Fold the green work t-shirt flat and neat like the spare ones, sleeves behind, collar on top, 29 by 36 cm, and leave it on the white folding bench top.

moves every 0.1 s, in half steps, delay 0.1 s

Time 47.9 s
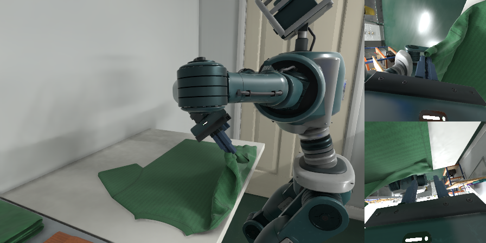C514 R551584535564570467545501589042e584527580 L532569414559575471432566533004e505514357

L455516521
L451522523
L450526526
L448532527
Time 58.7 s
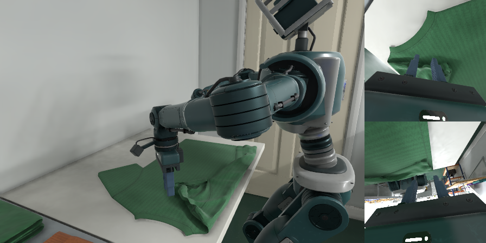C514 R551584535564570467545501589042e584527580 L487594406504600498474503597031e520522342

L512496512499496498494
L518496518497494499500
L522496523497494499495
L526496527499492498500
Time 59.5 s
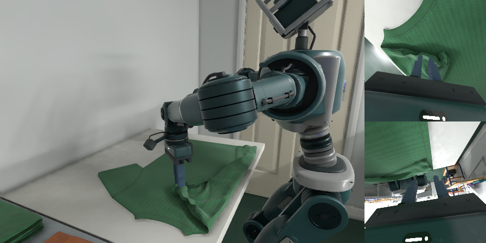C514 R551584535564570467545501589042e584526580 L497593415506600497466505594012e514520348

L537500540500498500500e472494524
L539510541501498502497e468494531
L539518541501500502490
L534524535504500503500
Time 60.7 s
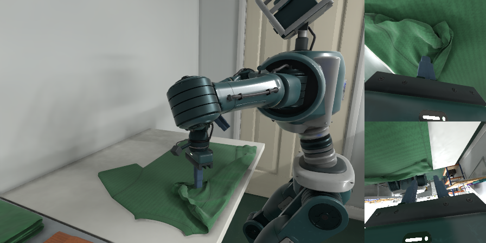C514 R551584535564570467545501589042e584526580 L510603430499600500464499593000e502522360

L493500519501500502500
L491500522502500504500
L491500527502500504500
L491500528502500504500
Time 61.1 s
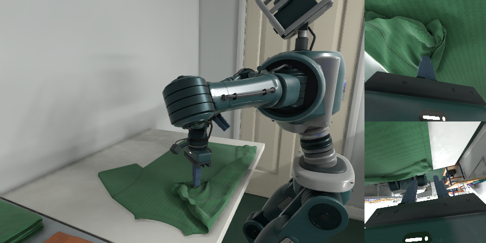C514 R551584535564570467545501589042e584526580 L508603434497600501464498593000e499522364

L490500529502500504500
L487500533502500504500
L489502536502500504500
L489502538502500504500
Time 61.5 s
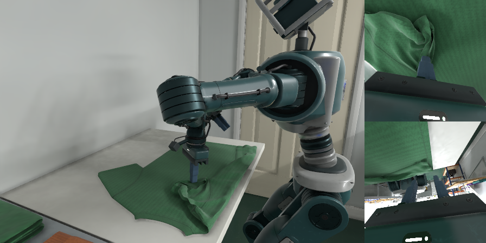C514 R551584535564570468545501589042e584526580 L506603441495600502464496593000e495523371

L488502539504500503500e482498542
L488502541504500503500
L488502541
L489498543500500500500
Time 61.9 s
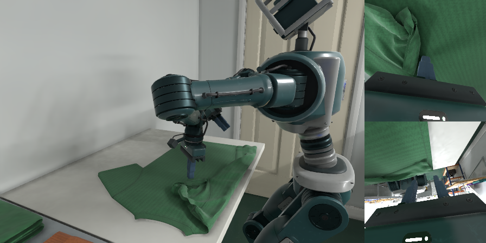C514 R551584535564570468545501589042e584526580 L504604449493600504464494593000e492522380

L488494541498500496500
L492492530497500495500
L496488515
L498482505498498496500
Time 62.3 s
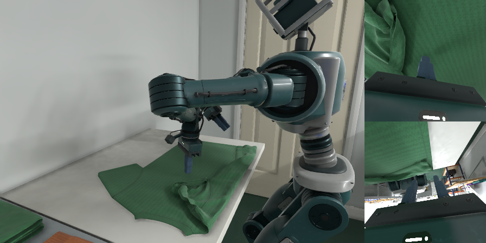C514 R551584535564570467545501589042e584526580 L502603457495600502464496593000e489522386

L499480498498496496500
L497478495498494496500
L497476493498492496500
L496474491499492498500
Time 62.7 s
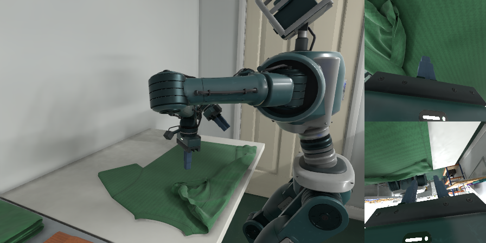C514 R551584535564570467545501589042e584526580 L501598456498600501461498592000e490520385

L495476489499492498500
L495480489499494498500
L496484491499494498500
L497490495
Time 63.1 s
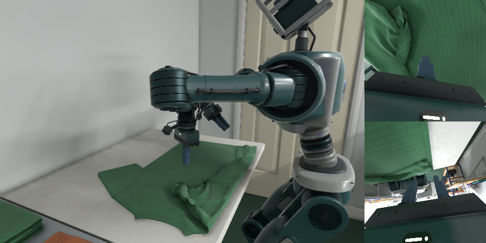C514 R551584535564570467545501589042e584526580 L500594454499600500456499590000e491518382

hold
hold
hold
B504500500
B516500500
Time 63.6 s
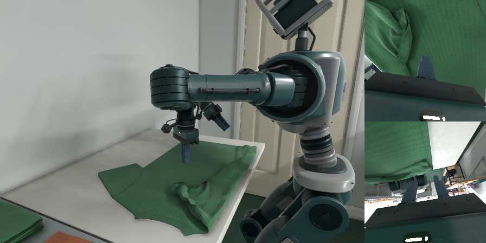C514 R551584535564570467545501589042e584526580 L500593454499600500455500589000e491518382

B529500500
B534500500
B526500500
B512500500
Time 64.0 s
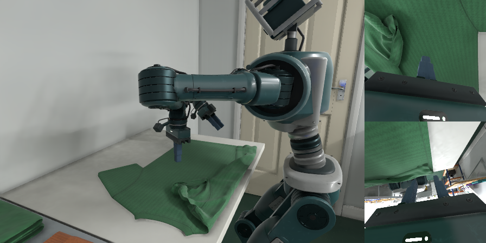C514 R541584540564570467545501589042e573526585 L489593459499600500455500589000e480518387

hold
hold
hold
hold
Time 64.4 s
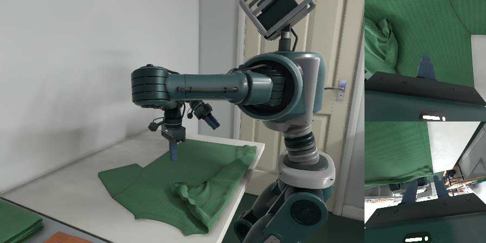C514 R540584540564570467545501589042e573526585 L489593459499600500455500589000e480518387

hold
R491500504501500502500 L486498498500496500514
R480500509503500505500 L469494499500490500511
R470502512503500507500 L453492498500486500500
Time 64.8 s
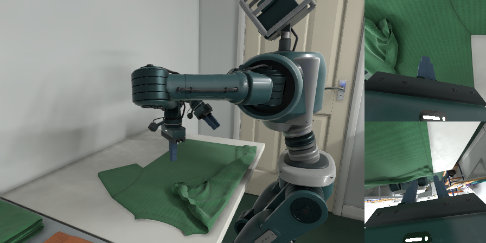C514 R539584541563571468545501589042e572526585 L487592459499600500453500588006e480518387

R466504516503500507500 L444492498500484500510
R460504519504498509500 L435494498500482500500
R454506520507498510500 L427494499500478500518
R450508521507500510500 L418496499500476500500
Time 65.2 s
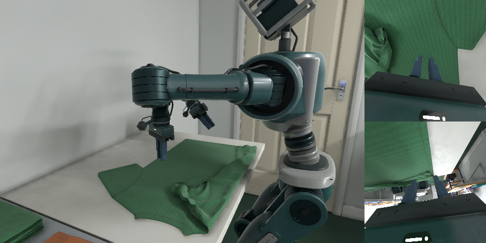C514 R531585545559575470544501590042e568526583 L474591459500600500442500582024e480518387

R449510522505500511500 L416498500500476500511
R445512524506500513500 L410498501500474500500
R445516524506500513500 L409500504500474500500e491498528
R447518523505500511500 L409504504501474502500
